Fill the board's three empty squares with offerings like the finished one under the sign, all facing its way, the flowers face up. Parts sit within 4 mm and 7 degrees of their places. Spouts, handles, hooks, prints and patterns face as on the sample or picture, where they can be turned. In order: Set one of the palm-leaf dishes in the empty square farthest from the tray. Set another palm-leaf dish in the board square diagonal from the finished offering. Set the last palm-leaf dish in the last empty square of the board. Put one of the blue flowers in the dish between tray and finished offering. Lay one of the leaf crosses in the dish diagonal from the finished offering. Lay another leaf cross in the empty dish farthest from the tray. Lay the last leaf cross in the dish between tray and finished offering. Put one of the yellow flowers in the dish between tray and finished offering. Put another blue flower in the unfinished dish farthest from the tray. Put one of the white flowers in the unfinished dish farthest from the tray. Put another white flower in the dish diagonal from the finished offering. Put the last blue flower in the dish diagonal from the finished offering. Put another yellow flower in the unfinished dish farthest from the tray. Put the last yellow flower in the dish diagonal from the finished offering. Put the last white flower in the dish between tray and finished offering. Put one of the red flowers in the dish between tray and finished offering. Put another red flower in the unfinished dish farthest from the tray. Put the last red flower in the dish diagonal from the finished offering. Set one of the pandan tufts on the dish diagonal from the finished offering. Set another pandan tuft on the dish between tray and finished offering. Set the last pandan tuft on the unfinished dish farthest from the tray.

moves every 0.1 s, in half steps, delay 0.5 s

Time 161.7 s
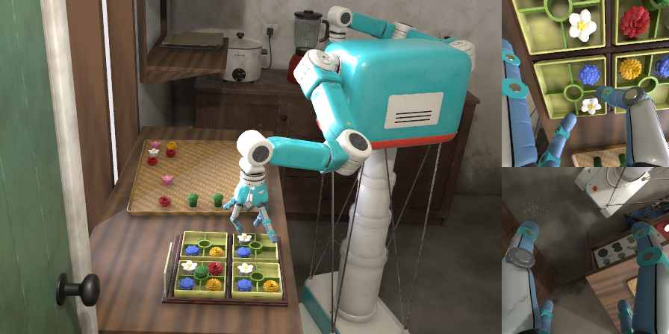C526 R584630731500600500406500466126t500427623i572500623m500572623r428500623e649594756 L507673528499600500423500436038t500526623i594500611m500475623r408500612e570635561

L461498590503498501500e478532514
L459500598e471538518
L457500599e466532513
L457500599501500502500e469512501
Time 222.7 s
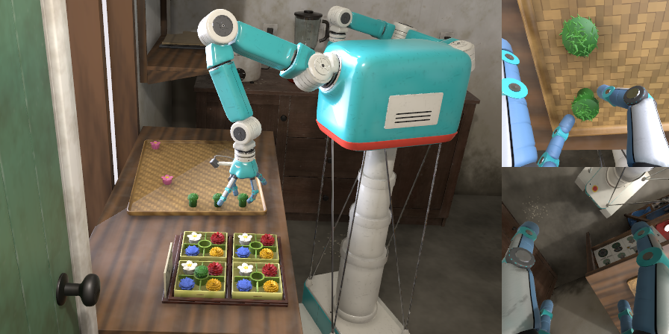C526 R584630731500600500406500466126t500427623i572500623m500572623r428500623e649594756 L503689593500600500429500571040t500526623i594500611m500473623r404500608e480570614

Lt500498499i502500498m500504498r501500501
Li501500499
L502488499t500496499i500500499m500506498r502500502
L502472499r502500502
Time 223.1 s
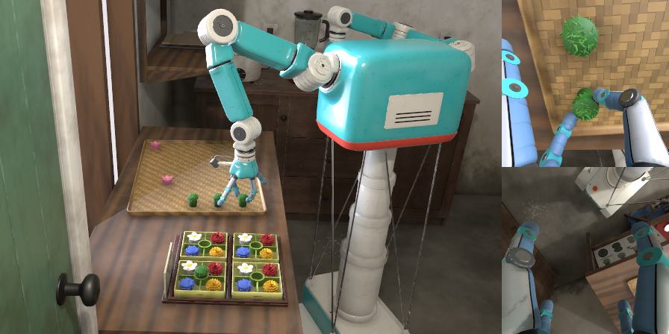C526 R584630731500600500406500466126t500427623i572500623m500572623r428500623e649594756 L503689593500600500429500571029t500520623i594500611m500479624r404500608e480570614

L502454490500498500500i501500499m500505499r503500503
L502444474500492500500
L507450453500482500500t500496498i502500498r504500503
L512466428500472500500
L514482414502468499500
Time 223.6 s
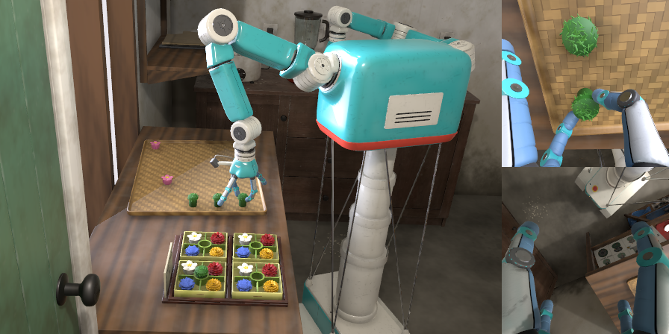C526 R584630731500600500406500466126t500427623i572500623m500572623r428500623e649594756 L503688593500600500429500571027t500520624i592500612m500479623r405500609e480569615

L513492409500468500500
L514498411500468500500
L515498413500466500500
L514498411500466500500
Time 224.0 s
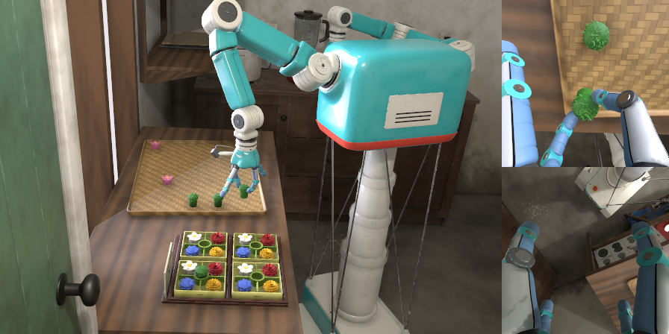C526 R584630731500600500406500466126t500427623i572500623m500572623r428500623e649594756 L503677588500600500425500566027t500519624i590500614m500479624r408500612e482563620

L513500412498468501500
L514500414498468501500
L515500413500468500500
L513504417500468500500
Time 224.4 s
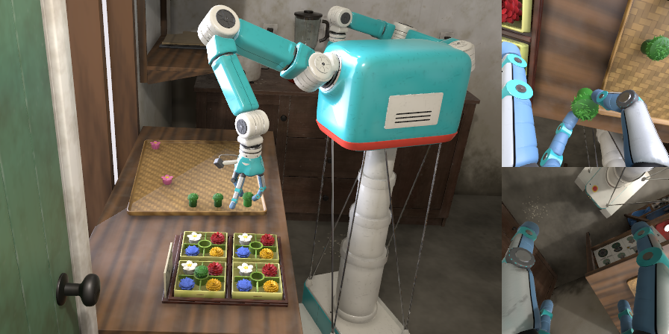C526 R584630731500600500406500466126t500427623i572500623m500572623r428500623e649594756 L506675569500600500411500546027t500519623i589500615m500479624r410500614e481569612

L512508428500472500500
L510508445500480500500
L506510463
L504510478497496499500
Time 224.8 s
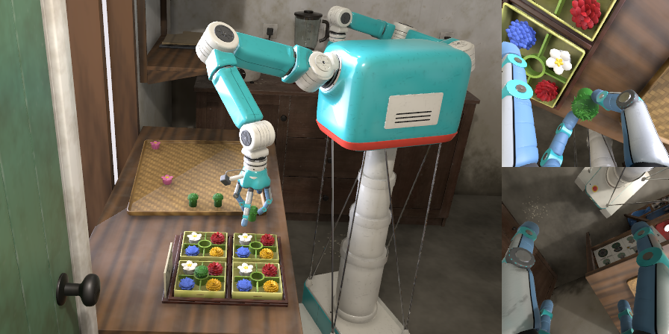C526 R584630731500600500406500466126t500427623i572500623m500572623r428500623e649594756 L510675550500600500402500522027t500519623i589500615m500479624r410500614e481579601

L502504490
L499500498500500500500
L500498500
hold
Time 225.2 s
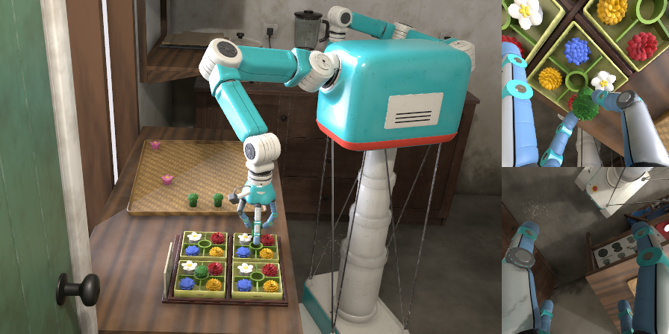C526 R584630731500600500406500466126t500427623i572500623m500572623r428500623e649594756 L512677535500600501400500502027t500519623i589500615m500479624r410500614e484587590

L500502500
L499510498
L499520498
L499526498
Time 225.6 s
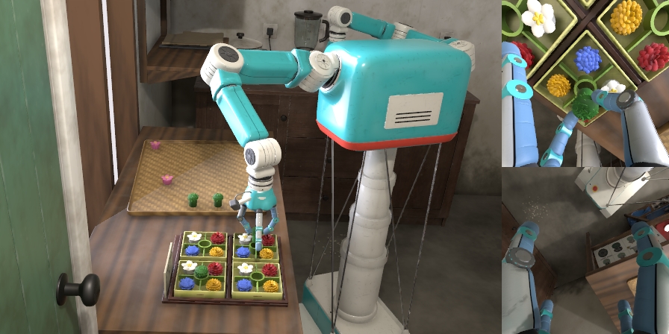C526 R584630731500600500406500466126t500427623i572500623m500572623r428500623e649594756 L513678532500600500400500500027t500519623i589500615m500479624r410500614e485589588

L500524500
L500520500
L497512499
hold
